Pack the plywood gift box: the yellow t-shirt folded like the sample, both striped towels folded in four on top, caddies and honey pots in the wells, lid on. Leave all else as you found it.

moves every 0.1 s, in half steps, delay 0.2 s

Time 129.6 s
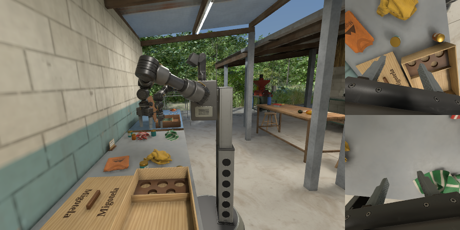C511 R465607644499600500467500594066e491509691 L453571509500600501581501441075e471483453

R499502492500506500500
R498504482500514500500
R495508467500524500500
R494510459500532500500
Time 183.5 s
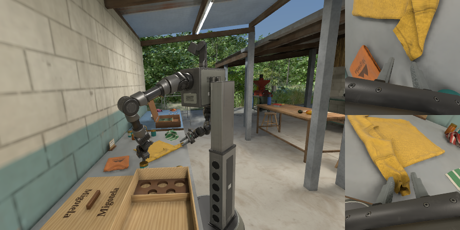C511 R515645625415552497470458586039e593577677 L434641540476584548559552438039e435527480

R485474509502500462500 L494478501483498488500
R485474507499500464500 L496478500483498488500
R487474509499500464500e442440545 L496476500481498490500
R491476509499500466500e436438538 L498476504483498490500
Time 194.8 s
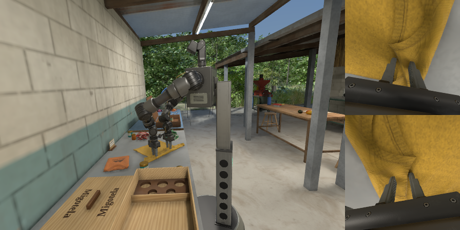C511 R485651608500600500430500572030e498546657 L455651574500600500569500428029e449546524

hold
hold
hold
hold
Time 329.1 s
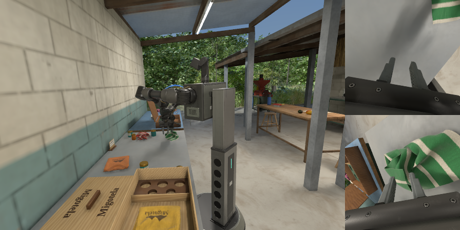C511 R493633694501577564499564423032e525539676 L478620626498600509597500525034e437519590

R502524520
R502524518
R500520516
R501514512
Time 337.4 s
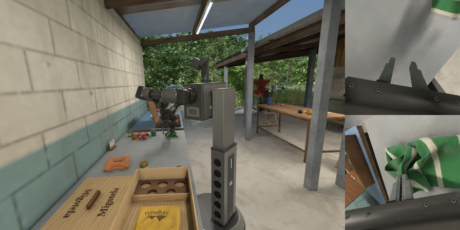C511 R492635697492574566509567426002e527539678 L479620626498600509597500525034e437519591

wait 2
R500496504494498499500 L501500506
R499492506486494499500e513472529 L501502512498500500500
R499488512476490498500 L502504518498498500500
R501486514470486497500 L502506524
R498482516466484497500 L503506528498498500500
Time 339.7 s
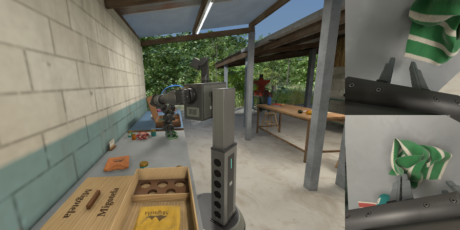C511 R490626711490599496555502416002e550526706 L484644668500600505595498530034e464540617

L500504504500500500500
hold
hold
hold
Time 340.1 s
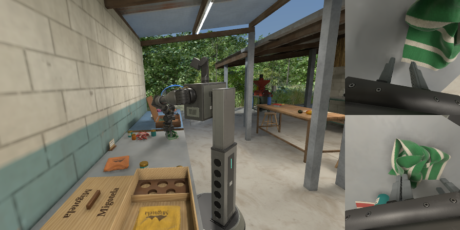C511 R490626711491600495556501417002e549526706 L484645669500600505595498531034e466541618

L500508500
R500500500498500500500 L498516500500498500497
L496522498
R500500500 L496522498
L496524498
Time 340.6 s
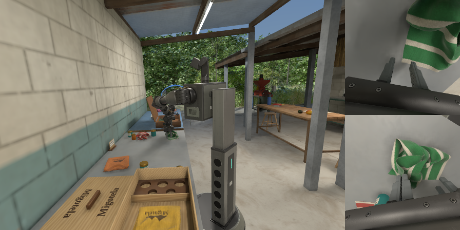C511 R490626711491599494556500417002e549526706 L484647669500600505595498531033e466543618

L496522498
L496514498
L498504500502500498500
hold
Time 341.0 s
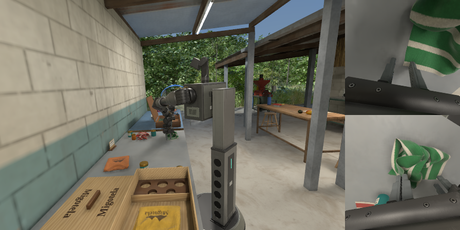C511 R490626711491599494556500417002e549526706 L483652669500600505595498531031e467547617

hold
hold
L500502500
hold
L500504500
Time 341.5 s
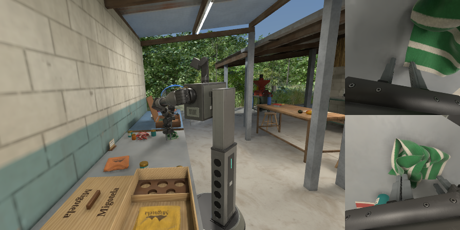C511 R490626711491599494556500417002e549526706 L483652669501600506595497531031e466547617

L500504500500500500494
L504504500
L506504501500500500488
L508504503
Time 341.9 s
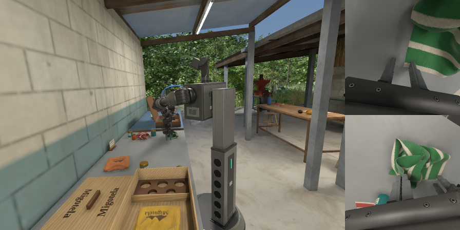C511 R490626711491599494556500417002e549526706 L483652669501600506595497531031e467547617

L506504503500500502493
L508504503
L508504501500500500496
L508504501
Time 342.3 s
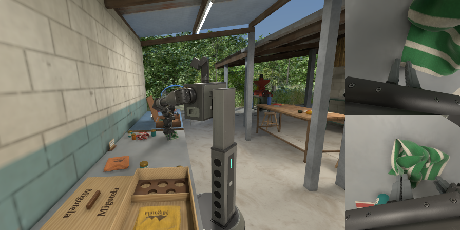C511 R490626711491599494556500417002e549526706 L484652669501600506595497532012e468547618

L508504501
L510504501
L510504501
hold
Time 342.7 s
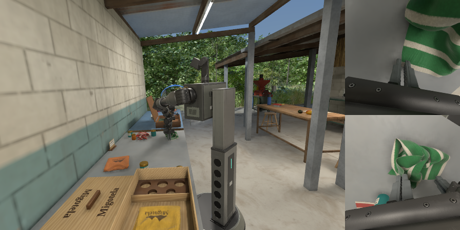C511 R490626711491599494556500417002e549526706 L486652670501600506595497532008e468548618

hold
hold
hold
hold
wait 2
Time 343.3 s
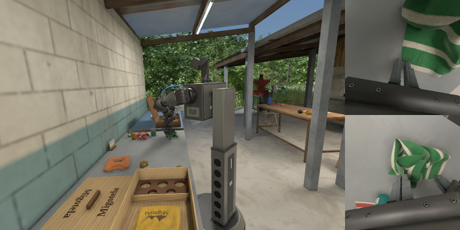C511 R490626711491599494556500417002e549526706 L486652670501600506595497532007e468548618

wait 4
L500500500
hold
L500500500500500500495
hold
L500500500500500500507
L500502500
L502504498
hold
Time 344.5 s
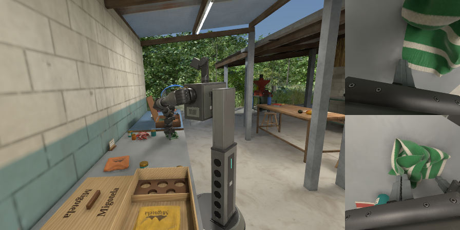C511 R490626711491599494556500417002e549526706 L486652670501600506595497532000e469548618

hold
hold
hold
hold
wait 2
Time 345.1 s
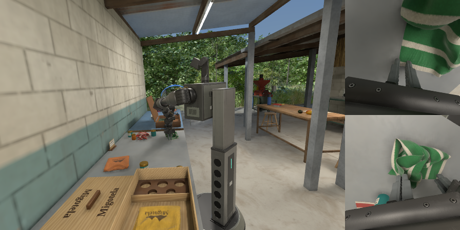C511 R490626711491599494556500417002e549526706 L487652670501600506595497531014e469548618

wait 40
L498504498498500500493
L498504498498500500493
L500504498500500500494
hold
L500502500
hold
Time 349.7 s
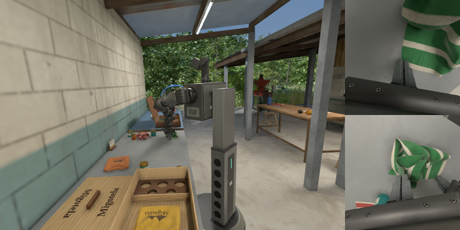C511 R490626711491599494556500417002e549526706 L487652670501600506595497532002e469548618

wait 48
L500494500
L500486500
L500480500
L502478500500500500495
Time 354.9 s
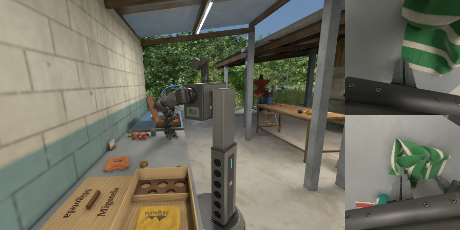C511 R490626711491599494556500417002e549526706 L487651670501600506595497531002e468547618

L502478500
L500480500
L498486500
L500494500
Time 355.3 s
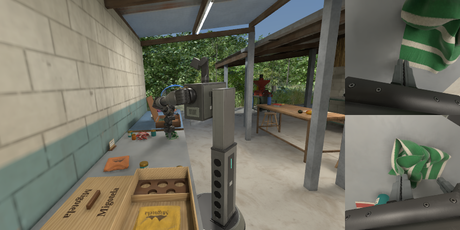C511 R490626711491599494556500417002e549526706 L487647670501600506595497531000e467544618

hold
hold
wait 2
L498502500500500500510
L496504500500500500529
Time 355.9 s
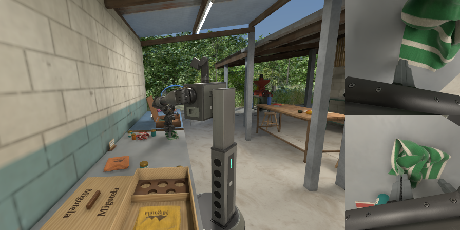C511 R490626711491599494556500417002e549526706 L487646670501600506595497532000e467544618

L492508501
L490510501500502502527
L492514501
L496516502
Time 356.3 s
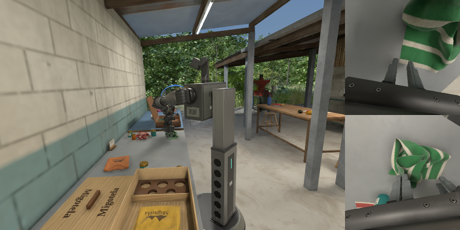C511 R490626711491599494556500417002e549526706 L486647670501600506595497532029e467544618

L498516500
L498514500
L500510500
L500508500
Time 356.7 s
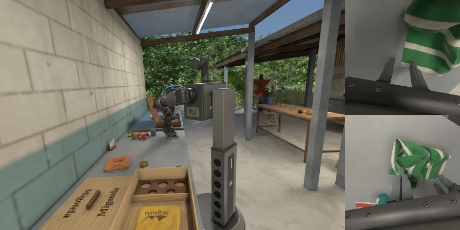C511 R490626711491599494556500417002e549526706 L485651670500600506595498531034e468547618

hold
L500502500
hold
hold
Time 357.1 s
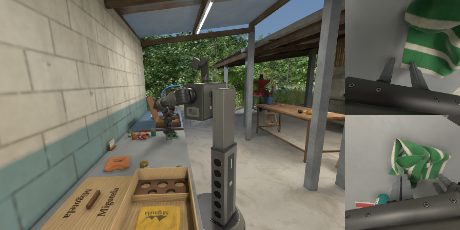C511 R490626711491599494556500417002e549526706 L485652670500600506595498531034e468548618

hold
L500502500
L500504500
L500506500
L502504500498500500494
L504504500
L506504503500500500487
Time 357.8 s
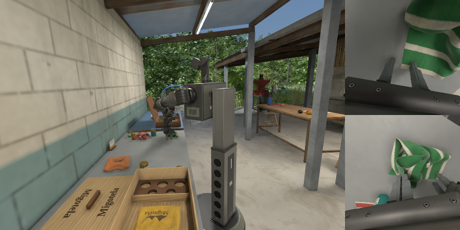C511 R490626711491599494556500417002e549526706 L485652671500600506595498531034e469548618

L506504503
L508504503500500500493
L508504501
L508504501500500500493
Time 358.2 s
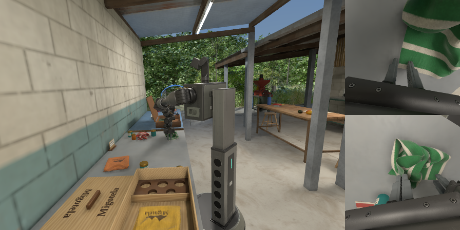C511 R490626711491599494556500417002e549526706 L486652671501600506595497531016e470548619

L510504503
L510504503
L510504503
hold
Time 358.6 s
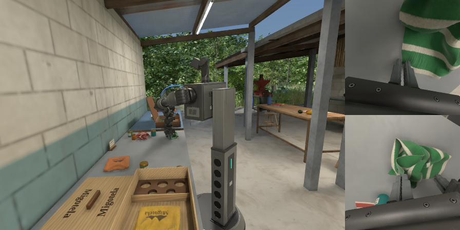C511 R490626711491599494556500417002e549526706 L487652671501600505595498531007e470548619

hold
L502504500
hold
hold
hold
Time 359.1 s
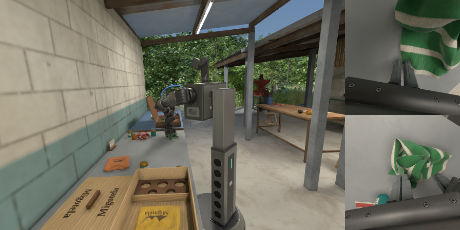C511 R490626711491599494556500417002e549526706 L488652672501600505595498531007e471549619

hold
L500502500
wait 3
L500500498
hold
L500498500500500500495
L500496500
L500494500
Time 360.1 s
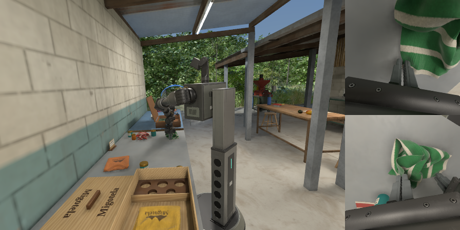C511 R490626711491599494556500417002e549526706 L488652672501600505595497531006e471549619

L500490500
L500488500
hold
hold
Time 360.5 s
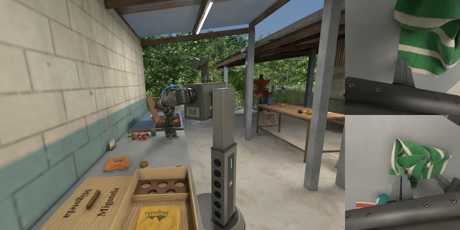C511 R490626711491599494556500417002e549526706 L488651672501600505595497531000e470547619

hold
L504498498498500500510
L508496499496500500529
L514494499494500501500
L516496498494500501536
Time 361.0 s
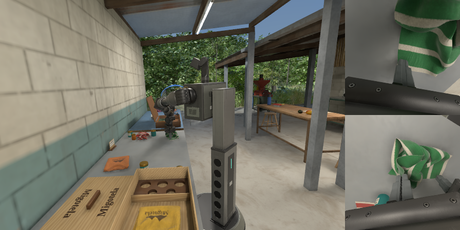C511 R489626711491599494556500417002e549526706 L489650671501600505595498531000e471547620

L516500498494500501500
L512504497
L508508499
L502510498
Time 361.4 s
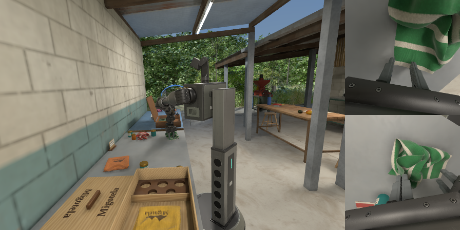C511 R490626711491599494556500417002e549526706 L492649671500600501595499531036e475547622

L500510500
L500508500
hold
hold
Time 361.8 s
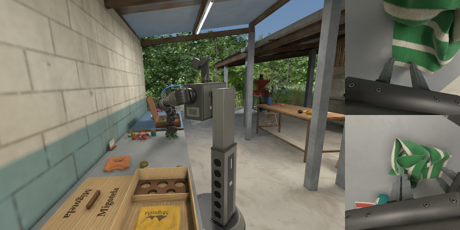C511 R489626711491599494556500417002e549526706 L492651671500600501595500531036e476549622

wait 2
L500502500
L500504500
L500506500
L500506500
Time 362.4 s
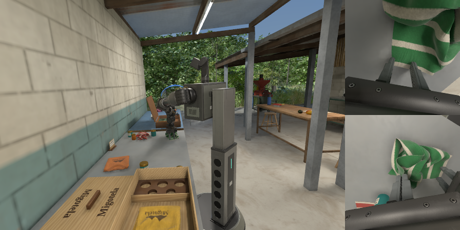C511 R490626711491599494556500417002e549526706 L492652671500600501595500531036e476549622

L500506500
L500506500498498500494
hold
hold
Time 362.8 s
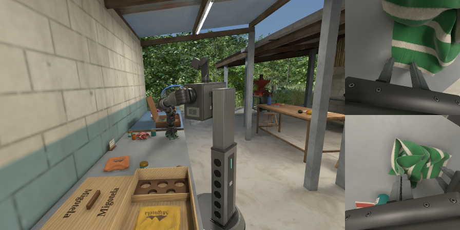C511 R490626711491599494556500417002e549526706 L492652671500600501595500531036e477549622

L500506498500500500500
L500506498500500500494
hold
L500506498500500500493
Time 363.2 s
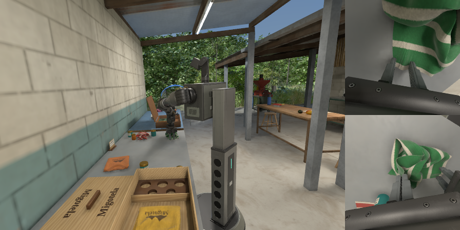C511 R490626711491599494556500417002e549526706 L492652671500600500595500531025e477550622

hold
hold
hold
L498504498500500500494
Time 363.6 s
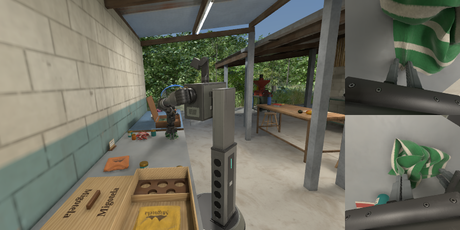C511 R490626711491599494556500417002e549526706 L492652671500600500595500531018e477550622

hold
L498506500500500500496
hold
L500506498498500500495
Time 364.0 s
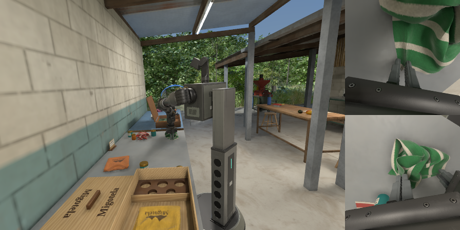C511 R490626711491599494556500417002e549526706 L492652671500600500595500531006e476549622

hold
hold
L498506498500500500500
hold
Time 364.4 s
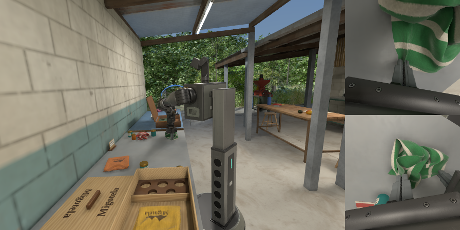C511 R490626711491599494556500417002e549526706 L492652671500600500595500531002e477550622

hold
R498498502500492500500 L498500496500502500500
R498494502500484500500 L499494494
R496488504500476500500 L499484492502504500500
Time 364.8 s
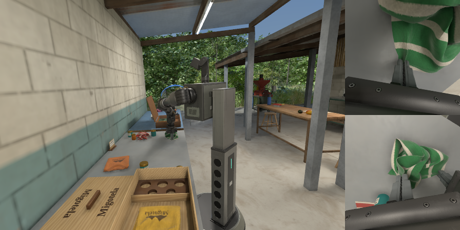C511 R490626711491599494557500418002e549526706 L492652671500600500595500531002e476549622

R496484502500468500500e496498500 L501474492504506502500
R498484504500464502500e500498498 L501470490504506502500
R498484504500464502500 L501470490502506502500
R497484506500464502500 L503470492502506500500
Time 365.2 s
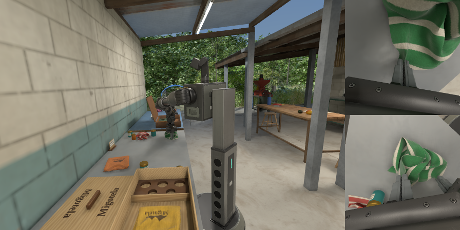C511 R489623712492599493572500431002e548525705 L492648670499600502596501528002e472546621

R496486504500462500500e492494497 L501472490502508502500
R496484504502462500500e494496495 L499472490504508502500e480476494
R496482504502462500500e492496497 L501472490
R495480506500464502500e493490493 L501468492504506500500
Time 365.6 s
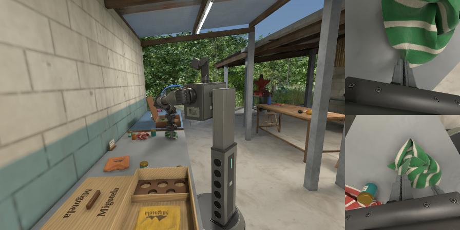C511 R488621713494599491587501451002e547523704 L493643668498600504597501523002e468542620

R500488504500464502500e495496493 L503472490502506502500
R497486506500464502500 L501470490504508502500
R496484504500462502500 L501472490502508502500
R495484506500464500500e487494491 L499472490502506502500
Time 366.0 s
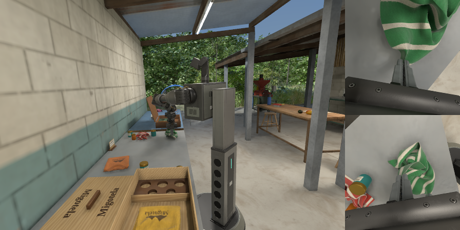C511 R488617714495599490596502473002e546522703 L493637666497600506598502519002e466537618

R496482504502464500500e489496491 L501472490502506500500
R496482504502464500500e489496493 L501470490504506500500
R498480504500464502500e493494491 L499468490504508502500
R498472504500474504500 L493458485504508504500
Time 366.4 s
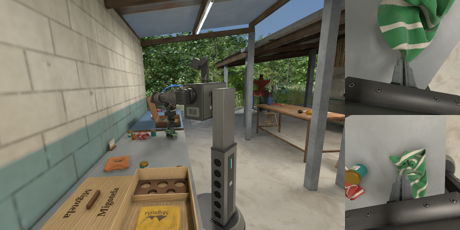C511 R487614715497599490600503498002e544520701 L493631664496600508599502515002e462532617

R496460502497486506500 L490448481503510506500
R496448500497498508500 L484436476503510508500
R496438496497506508500 L479428472503510508500
R496434496497510510500 L475424469501510508500e480432478
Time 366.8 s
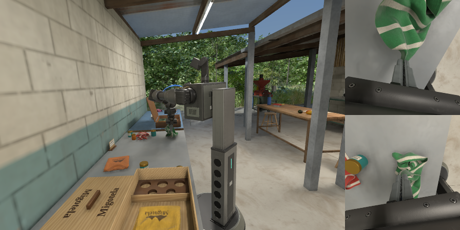C511 R486607715495599488599506509002e546516702 L491622661493599512599506509002e459525614

R496434496495510510500 L475422469501510510500
R496434496495510510500 L477422470503512510500
R496434498495510510500 L477422470503512510500
R496434498495510510500 L475422469503512508500
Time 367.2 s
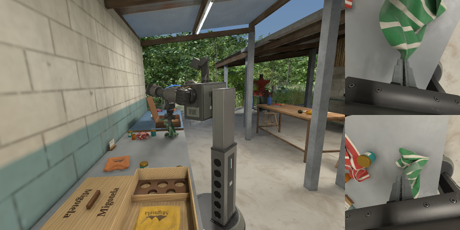C511 R485594715488598486599513503002e552509706 L486607655488598514599512502002e455512609

R496434496495508510500 L475424471501510510500e489430467
R497432494495508510500 L473422471503510510500e499412464
R493430491497510510500 L475422471503510510500e504408460
R491428485499510510500 L473422471501508510500e500418456
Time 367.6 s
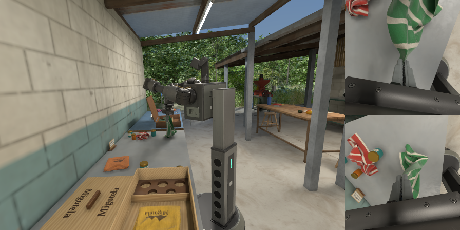C511 R484582714481597484598519496002e558502708 L481592650482597517598519495002e452498603

R486428481501508510500 L469424471501508510500e496434453
R484426478501506510500 L464424473501508510500e501432450
R482426476501506510500 L464426473501508510500e511422447
R482424476501508510500 L466424475501506510500e513424443
